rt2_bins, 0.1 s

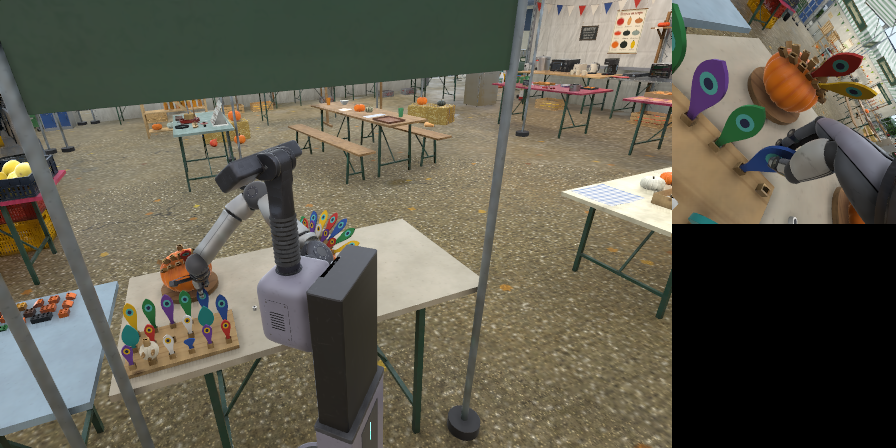R 518 -124 128, 0 0 -100, 70 -71 0, 0, tips 13 32 103, 19 44 105, 6 43 104, -8 34 53. Base. Camera -431 710 936, 39 -81 -43, -91 -41 -5

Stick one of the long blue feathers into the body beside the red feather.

0 128 128 133 128 128 128 255 128 128 128 128 128 128 128 128 128 128 128 128 128 128 128
